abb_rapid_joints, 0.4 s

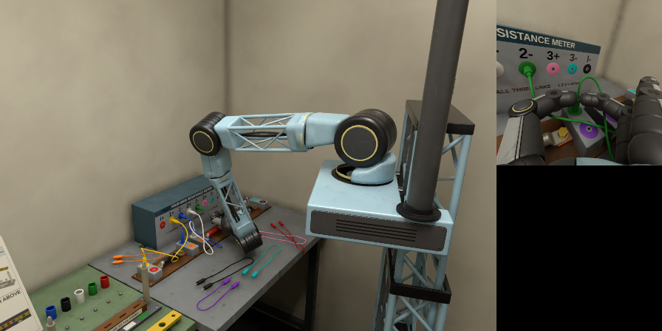R joints 14 92 -17 102 36 -92 105, 619 -456 80, 64 -77 1, -77 -63 11, 3, tips 0 -15 155, 30 111 168, 0 11 155, -30 115 165. Torso joints 736. Base. Camera 78 1042 832, 26 -91 -32, -96 -28 1
MoveAbsJ [13.9,92.2,-16.7,101.7,35.5,-92.2,105.4], vmax, fine, tool0;
g_MoveTo 3.0;
Set_thumb [0.0,-15.4,155.1];
Set_index [30.3,111.4,167.9];
Set_middle [0.0,10.9,155.4];
Set_ring [-30.3,114.7,164.8];
Set_torso [735.7];
Set_base [0.0,0.0,0.0];

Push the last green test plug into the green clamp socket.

MoveAbsJ [12.5,91.8,-16.2,105.7,36.8,-94.4,106.9], vmax, fine, tool0;
g_MoveTo 5.8;
Set_thumb [0.0,-15.3,156.6];
Set_index [30.3,114.0,165.9];
Set_middle [0.0,13.9,158.4];
Set_ring [-30.3,106.2,170.2];
Set_base [0.1,0.0,0.0];
